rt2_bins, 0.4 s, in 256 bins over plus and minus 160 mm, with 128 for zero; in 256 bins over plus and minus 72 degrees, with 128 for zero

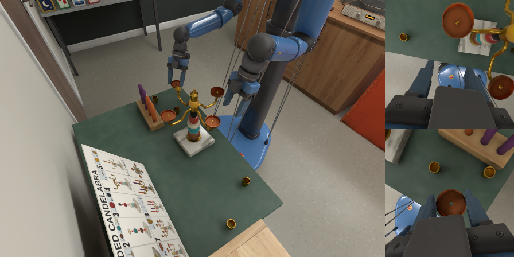R 423 -127 867, 35 28 -89, 64 -77 0, 54. L 388 264 1004, 26 0 -97, 3 -100 1, 57. Base. Camera 783 640 1519, -33 -55 -77, -86 51 0

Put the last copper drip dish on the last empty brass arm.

0 144 170 191 128 129 128 135 139 187 85 127 134 153 137 128 128 128
